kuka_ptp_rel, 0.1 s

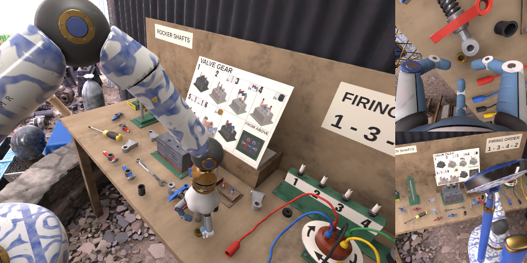R joints -5 48 -24 102 30 36 17, 522 -108 53, 1 -1 -100, 60 -80 1, 42, tips 0 -29 133, 25 15 133, -25 14 132. Torso joints 586. Base. Camera 232 -361 609, 59 60 -54, 74 -67 7

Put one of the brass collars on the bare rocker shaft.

PTP_REL {A1 0.21, A2 0.52, A3 0.28, A4 -0.12, A5 0.22, A6 -0.41, A7 -0.16}
GRIP(41.8)
